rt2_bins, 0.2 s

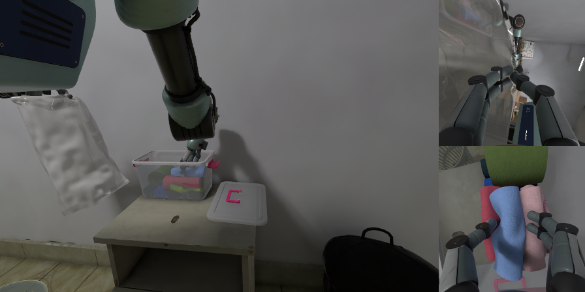R 623 -171 109, 7 40 -91, 95 -31 -6, 51, tips 0 -34 145, 12 33 146, -12 33 146. L 481 153 402, -2 -97 -25, -1 -25 97, 0, tips 0 5 147, 12 -6 148, -12 -6 148. Base. Camera -198 -315 388, 97 1 -23, 0 -100 -6

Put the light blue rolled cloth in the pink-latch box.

0 128 126 148 133 123 129 154 128 128 128 128 128 128 128 127 128 128 128 128 128 128 128 255 128 128 128 128 128 128 128 128 128 128 128 128
